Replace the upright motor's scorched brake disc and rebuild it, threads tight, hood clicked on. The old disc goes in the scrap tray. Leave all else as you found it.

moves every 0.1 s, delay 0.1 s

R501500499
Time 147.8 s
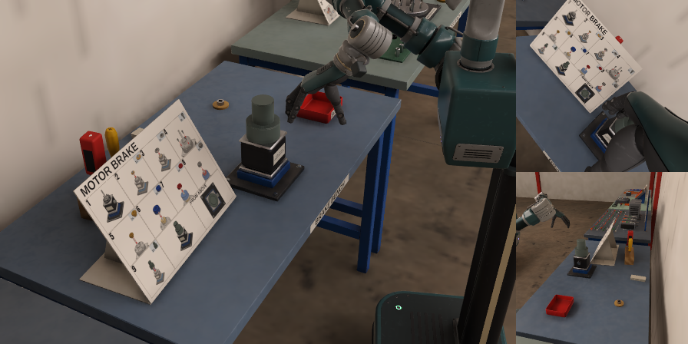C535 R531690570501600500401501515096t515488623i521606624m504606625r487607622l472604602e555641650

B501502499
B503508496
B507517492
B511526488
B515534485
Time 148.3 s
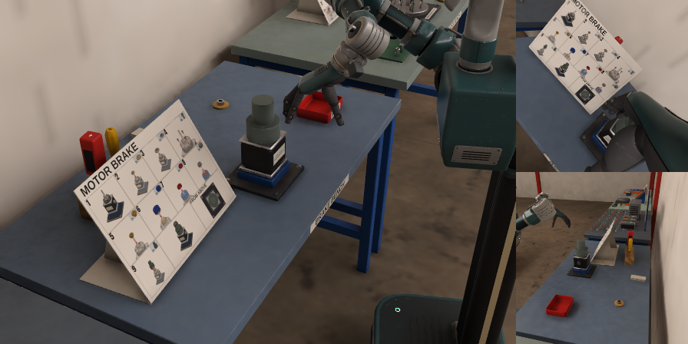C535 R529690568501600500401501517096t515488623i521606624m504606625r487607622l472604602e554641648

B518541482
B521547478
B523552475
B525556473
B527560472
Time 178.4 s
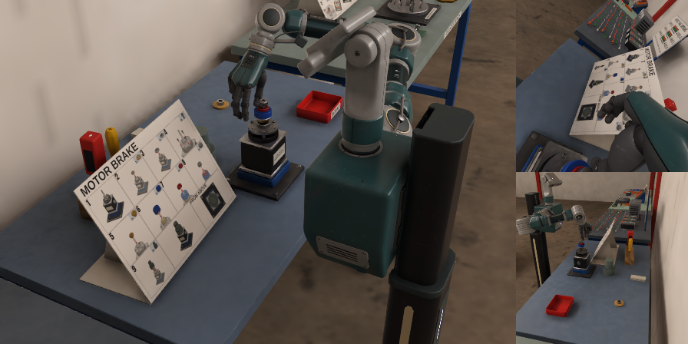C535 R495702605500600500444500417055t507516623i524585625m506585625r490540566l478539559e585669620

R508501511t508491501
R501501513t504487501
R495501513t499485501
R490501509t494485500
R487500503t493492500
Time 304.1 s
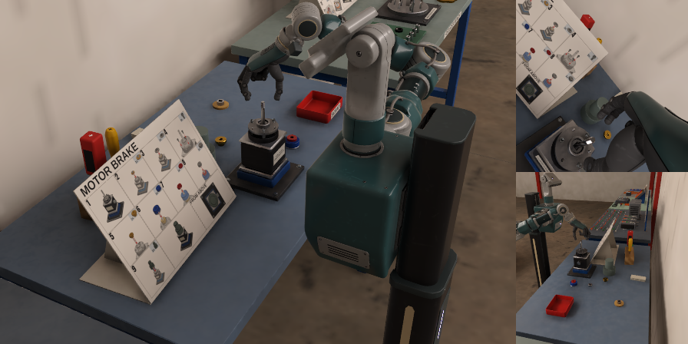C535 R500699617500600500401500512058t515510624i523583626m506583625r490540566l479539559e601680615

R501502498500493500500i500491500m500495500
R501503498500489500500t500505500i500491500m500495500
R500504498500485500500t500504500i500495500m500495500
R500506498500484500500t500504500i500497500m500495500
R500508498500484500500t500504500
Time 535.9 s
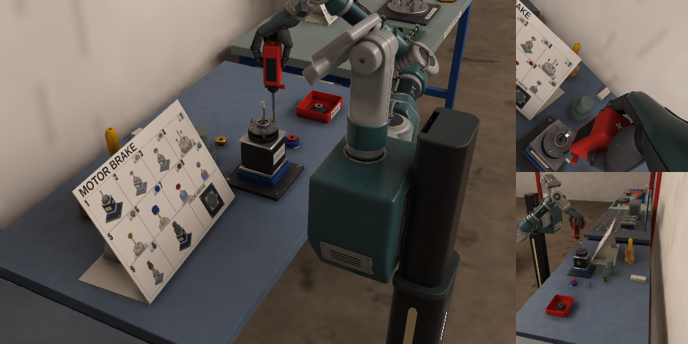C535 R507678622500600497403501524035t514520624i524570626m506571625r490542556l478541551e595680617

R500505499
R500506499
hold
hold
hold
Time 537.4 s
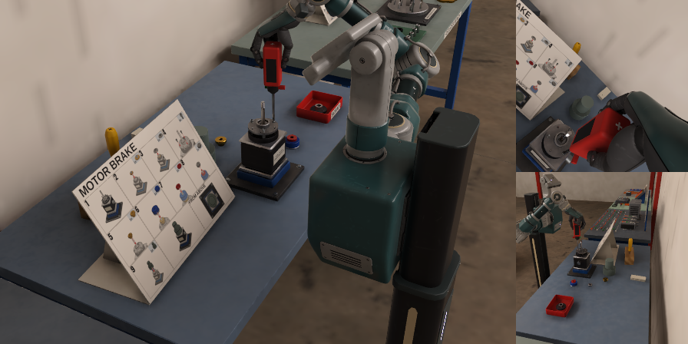C535 R507679622500600497403501524035t514520624i525569625m507571625r490543556l478541551e595680617

hold
R500506499t508545482m498478491
hold
hold
Rt512544482m499477491
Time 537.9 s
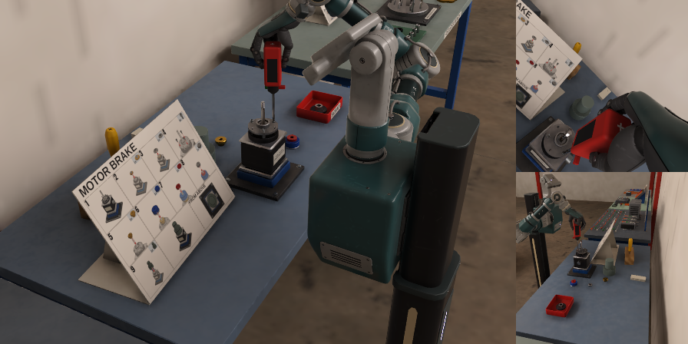C535 R507679622500600496403500524035t510520624i525569625m506572625r490543556l478541551e595681617

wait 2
Rt515545481i497482494m498476490
hold
Rt517545481
hold
Rt518545481
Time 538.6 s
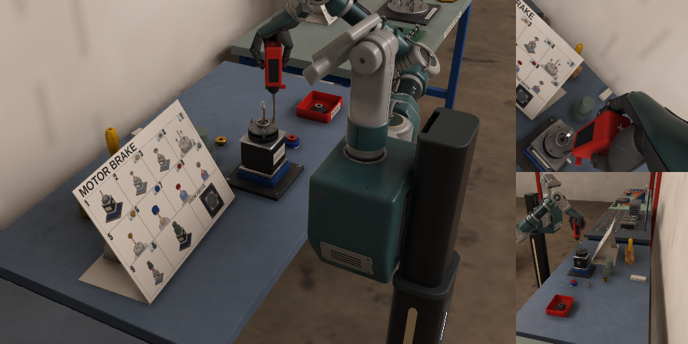C535 R507679622500600496402501522035t509520623i526568625m507572625r490544556l478541551e595681617

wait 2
R500502499500501500500t519546480i496482494
R500497499500498500500
R500495500501495500500
R500494499501492500500t519546480i496481493
R500493499501489500500
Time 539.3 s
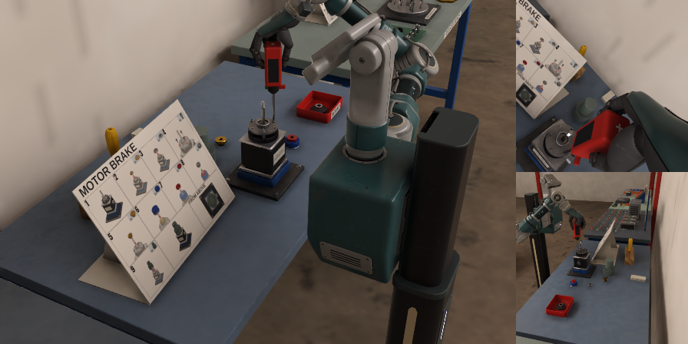C535 R507679622500600496401501516035t512520624i525568625m506572625r490543556l478541551e594681617

R500492499501487500500
R501491498500491500500i497479493m499478491
R501489497500496501500
R501487497t502545481i498477492m500479491
R501485497
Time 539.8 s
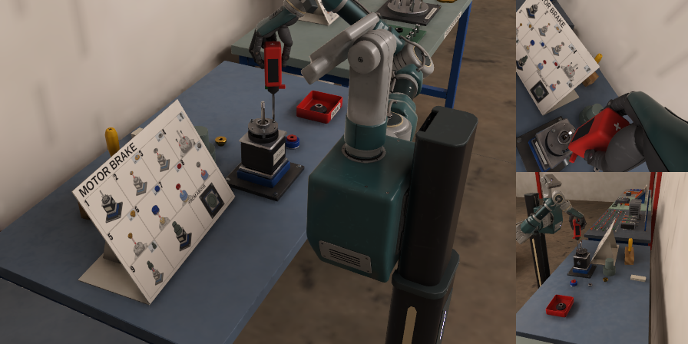C535 R506678622502600496400502497035t519520624i523570625m505570625r490543556l478541551e592681618

R501484497
hold
hold
R500502500500500499500
hold
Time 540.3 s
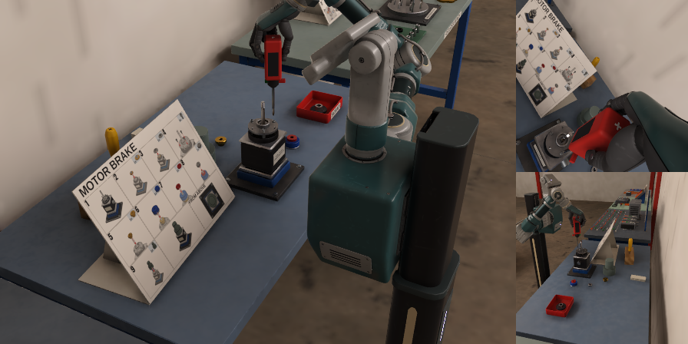C535 R506674622500600496400500498035t517520624i524570625m505570625r490543556l478541551e590680619

R497499498500502500500
R492498498500504500500
R485499498500508500500
R480499497501511500500
R478498497501513501500
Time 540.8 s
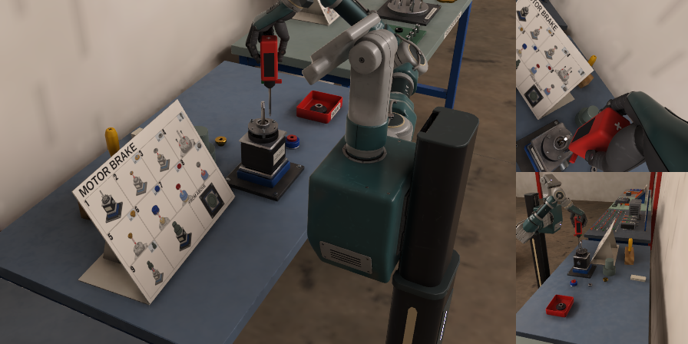C535 R503675622501600496400501504035t517520624i524570625m505570625r490543556l478541551e588680619

R478498497501513501500
R483499497500510501500t505545481
R488500497500507500500
R494500498501504500500
hold
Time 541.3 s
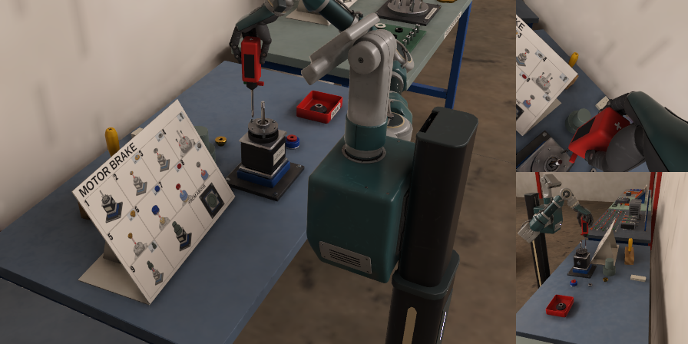C535 R493675621499600497403500523035t518520624i524570625m505570625r490543556l478541551e580679621

R500499499500500501500
hold
hold
R501498498
R502500498
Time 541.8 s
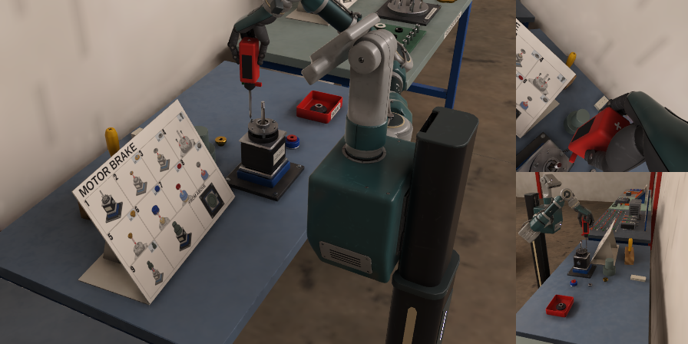C535 R492676622499600497403499524035t518520624i524570625m505570625r490543556l478541551e580679621

R504502498
R503504499
R501505499
R500506498
R501508498
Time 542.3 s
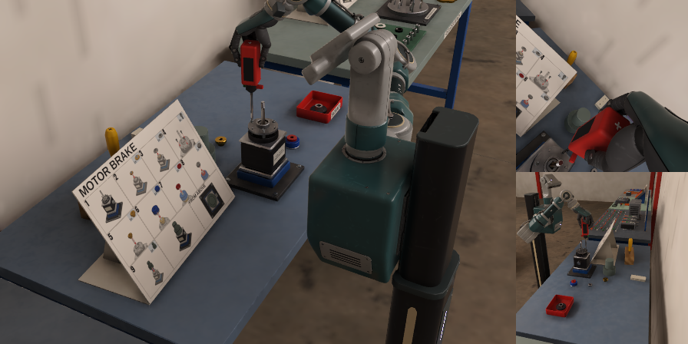C535 R493677622498600497403499524035t518520624i524570625m505570625r490543556l478541551e582680621

R500509499
hold
R499507500
hold
hold
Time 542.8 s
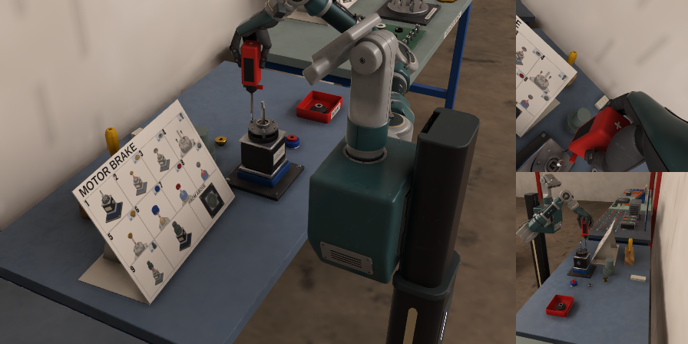C535 R493678621498600497403498524035t518520624i524570625m505569625r490543556l478541551e582680621

hold
hold
hold
hold
hold
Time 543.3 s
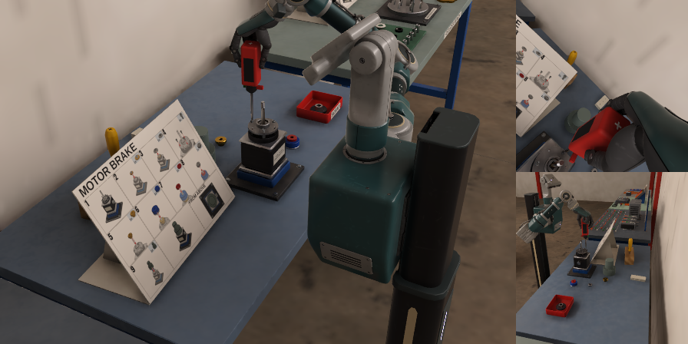C535 R493678621498600497403499524035t518520624i524570625m505569625r490543556l478541551e582680621

hold
hold
hold
hold
hold
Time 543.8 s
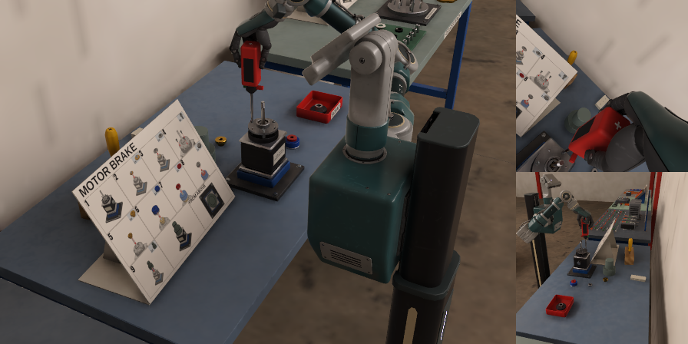C535 R493678621498600497403499524035t518520624i524570625m505569625r490543556l478541551e582680621

R500506499
hold
hold
hold
hold
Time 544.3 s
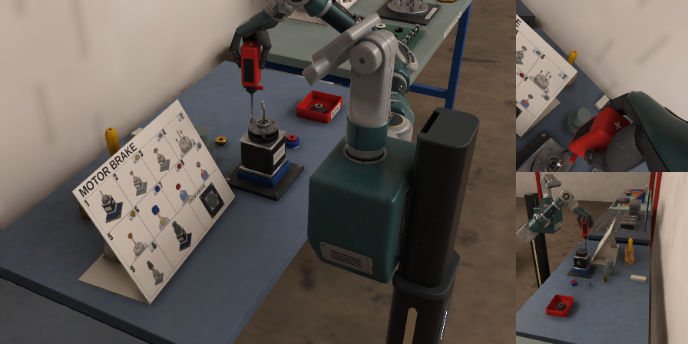C535 R493678621498600497403499524035t518520624i524570625m505569625r490543556l478541551e583680621

hold
Rt505545481m500480492
hold
R500506499
hold
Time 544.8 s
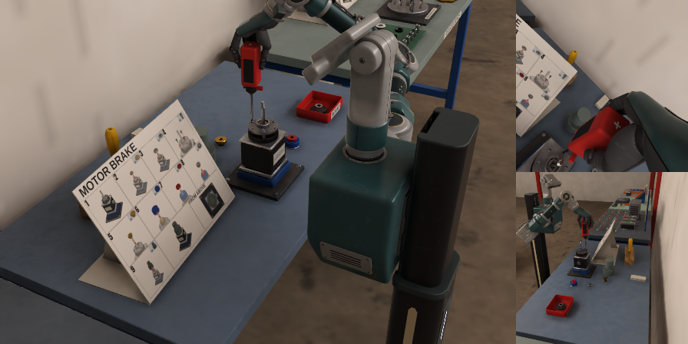C535 R493678622498600497403499524035t520520624i525570625m506569625r490543556l478541551e583680621

hold
hold
hold
R500506498
hold
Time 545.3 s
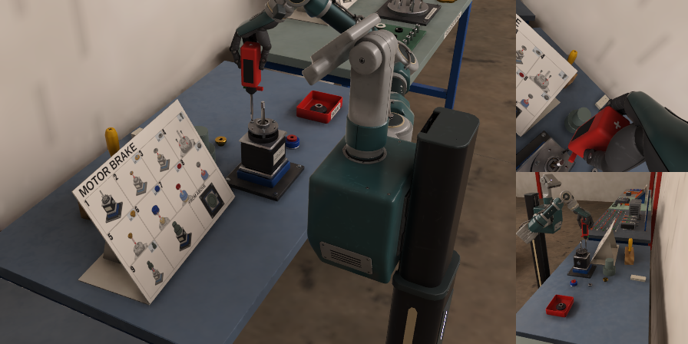C535 R493679622498600497403499524035t520520624i525570625m506569625r490543556l478541551e583681621

hold
R500506499
hold
hold
R499506499
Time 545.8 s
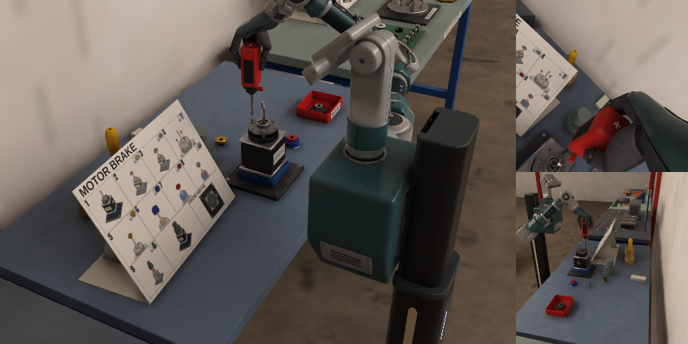C535 R493679621498600497403499524035t520520624i525570625m506569625r490543556l478541551e583681621

hold
hold
R500506498
hold
hold
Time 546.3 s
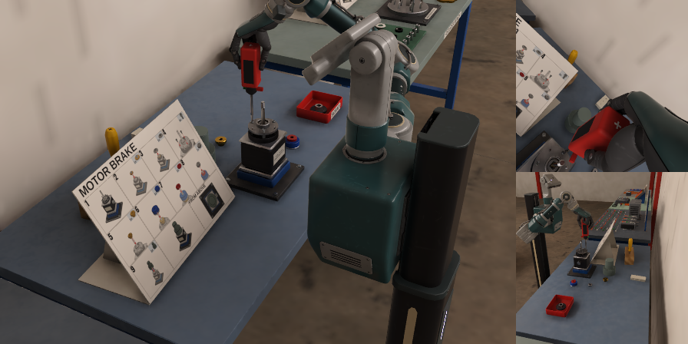C535 R493679621498600497403499524035t519520624i525570625m506570625r490543556l478541551e583681621

R500506499
R500507499500501499500
hold
R501506500t512544481m498476490
Rt515544481i495478493
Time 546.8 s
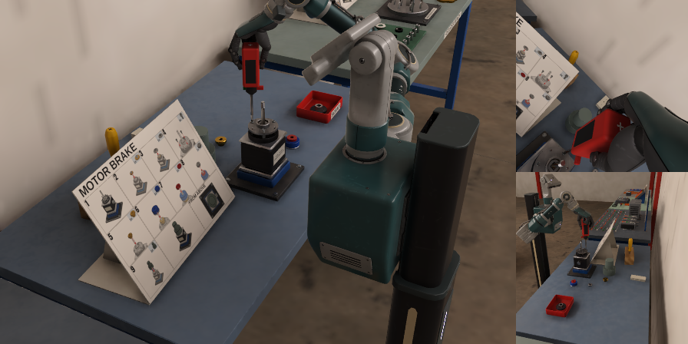C535 R493679621498600497403499523035t510521624i526569625m507573626r490543556l478541551e583681621

hold
Rt518545481m498475490
R501507501
Rt519545480
hold
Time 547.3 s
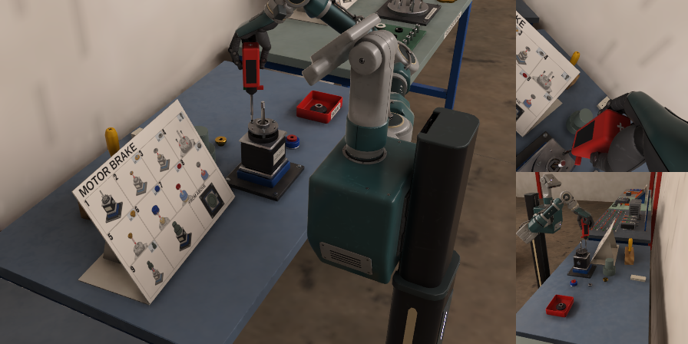C535 R493679621498600497402499522035t510521624i525569625m507573625r490543556l478541551e583681621

R501506500t520545480
R501502500501501499500
R501497500501497499500
R501496500501494499500
R501495500501492499500
R501494499501489500500
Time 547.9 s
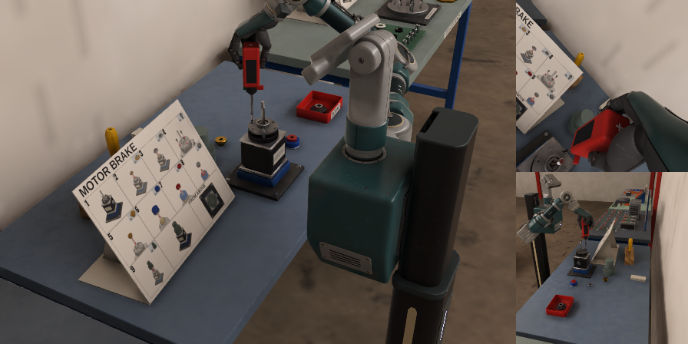C535 R493679621499600497401499515035t513520624i524569625m506572626r490543556l478541551e582681621

R501493499500489500500
R501491498500493500500
R501489498500497500500t513546480i497476492m499478491
R501487497t501545481i497477492m500479491
R501485497
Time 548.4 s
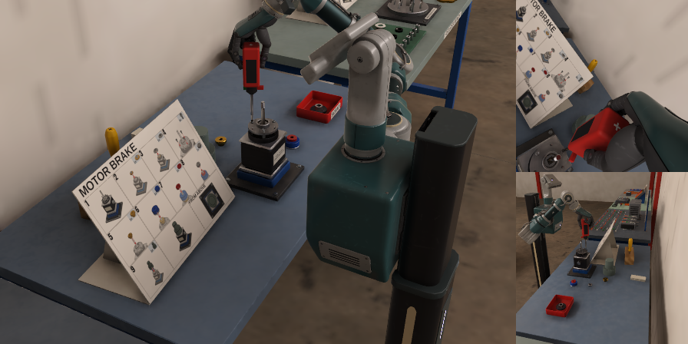C535 R493679622500600496400500497035t520520625i524570626m505570626r490543556l478541551e580681621

hold
hold
hold
R500501500
hold
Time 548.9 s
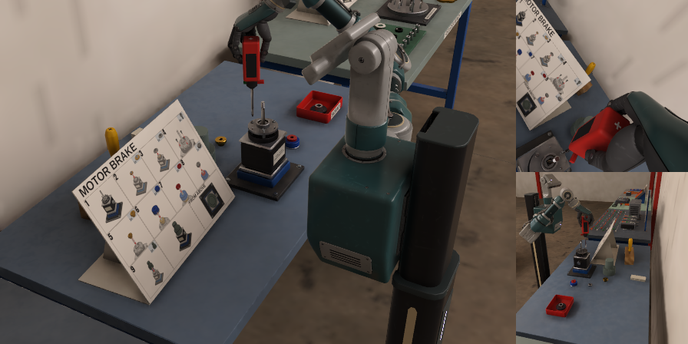C535 R493675622499600497400499498035t518520624i523570626m506570626r490543556l478541551e579680621

hold
R503498494501502500500
R506497490501505500500
R509497484500509500500
R512498479500512500500
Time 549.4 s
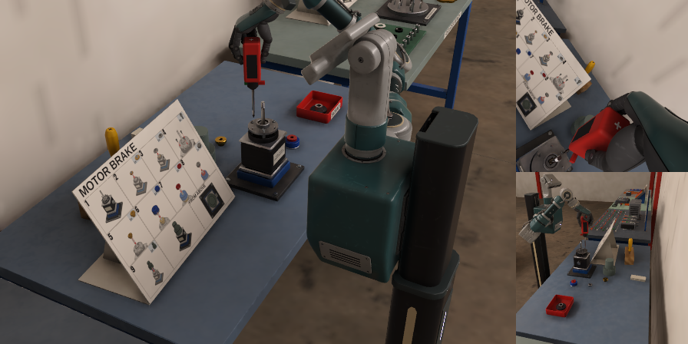C535 R494675620500600497400500501035t518520624i523570626m506570626r490543556l478541551e580680621

R512499477500513500500
R512499479500512500500
R509499484500509500500
R506499489500506500500t504545481
R503499494500503500500
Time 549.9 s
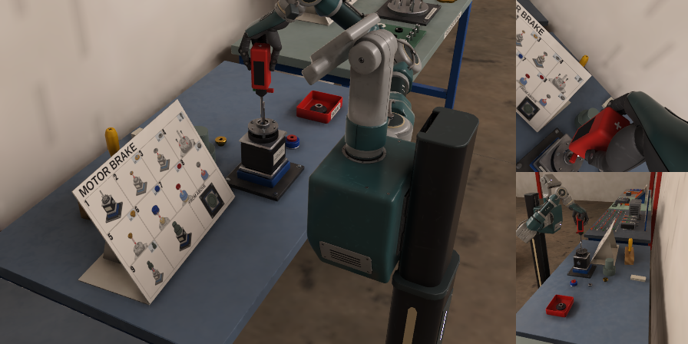C535 R500675610499600498402499522035t518520624i523570626m506570626r490543556l478541551e585679620

hold
hold
R500499498
R501501497
R501504497
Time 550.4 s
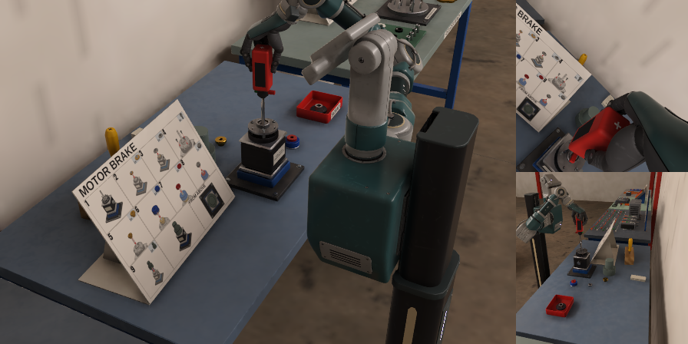C535 R500675609499600498403499525035t518520624i523570626m506570626r490543556l478541551e586679620

R501506498
R500508498
R500508498
R500508498
hold
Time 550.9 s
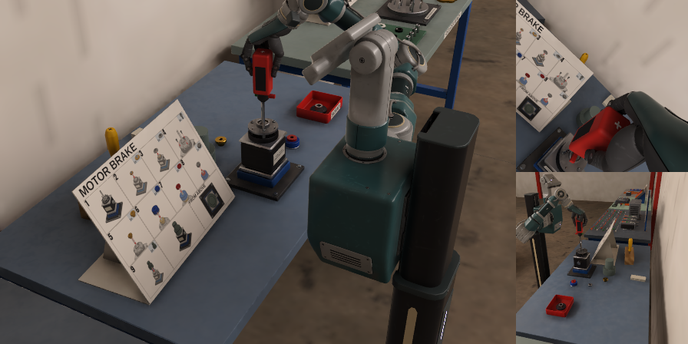C535 R501677609498600498403498525035t518520624i523570625m506570625r490543556l478541551e588680619

hold
hold
hold
hold
hold
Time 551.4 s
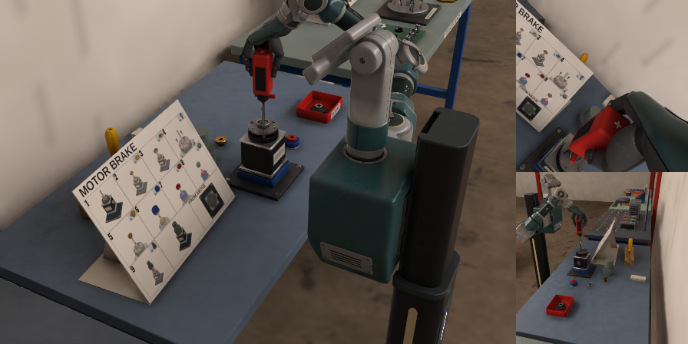C535 R501678609498600498403498525035t518520624i523570625m506570625r490543556l478541551e588680619

R500506499
hold
hold
hold
hold
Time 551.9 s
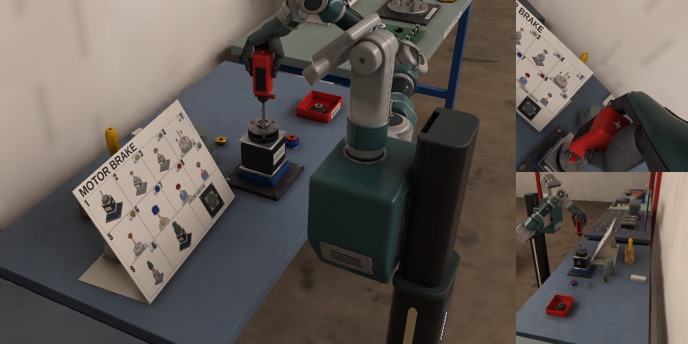C535 R501678609498600498403499524035t518520624i523570625m506570625r490543556l478541551e588680619

hold
hold
hold
hold
hold
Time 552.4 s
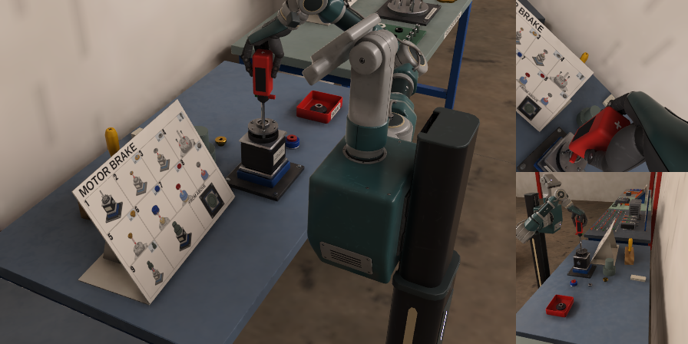C535 R501678609498600498403499524035t518520624i523570625m506570625r490543556l478541551e588680619

hold
R500505499
hold
hold
R500506498
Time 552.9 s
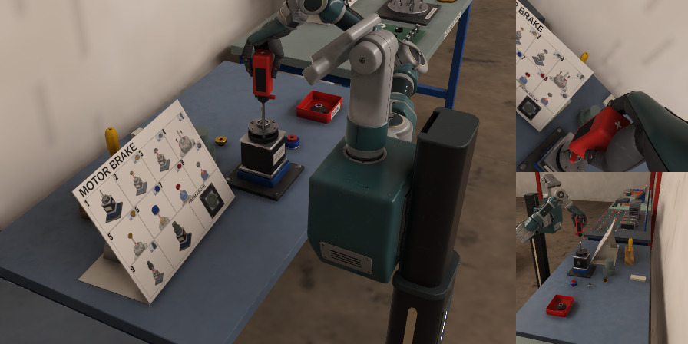C535 R501678609498600498403499524035t518520624i523570625m506570625r490543556l478541551e588680619

hold
hold
hold
hold
hold
